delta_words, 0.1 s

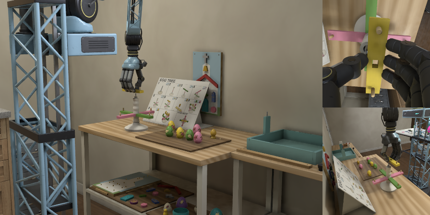R -158 286 2402, 0 100 -1, -70 -1 -71, 25, tips 0 -26 175, 30 23 178, 0 22 178, -30 21 178. Camera 527, 0 16 99, 100 1 0

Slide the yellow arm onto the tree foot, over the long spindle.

R right 17 down 10 away 8 ccw 1 close 15t500512496i500494498m500493497r500493498
